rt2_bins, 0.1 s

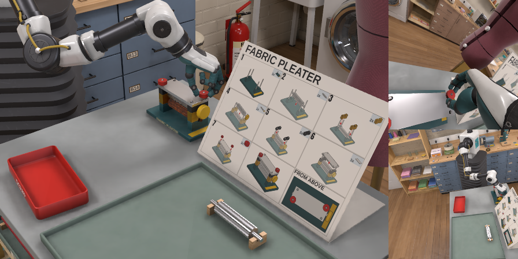R 529 -416 115, 0 0 -100, 100 8 0, 20, tips 15 30 124, 24 65 125, 6 64 126, -9 40 60, -21 40 54. Base. Camera 429 -1702 786, 5 85 -52, 100 -6 0

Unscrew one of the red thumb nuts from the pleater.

0 128 128 129 128 128 89 181 128 126 128 128 128 128 128 128 128 128 128 128 128 128 128 128 128 128
